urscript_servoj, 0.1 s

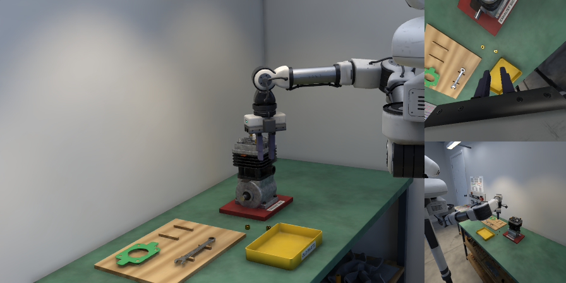R joints 74 110 -84 107 -69 89 76, 686 -141 233, 0 1 -100, -67 -74 -1, 22. Torso joints 662. Base. Camera -60 1241 680, 54 -80 -25, -84 -55 -6
servoj([1.2908, 1.9138, -1.4712, 1.8615, -1.2105, 1.5561, 1.3230])
rq_move(204)
set_torso([0.662])
set_base([0.000, 0.000, 0.0000])

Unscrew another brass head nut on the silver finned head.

servoj([1.2676, 1.9550, -1.4153, 1.7430, -1.1618, 1.6479, 1.6681])
rq_move(195)
set_base([0.000, 0.000, -0.0002])
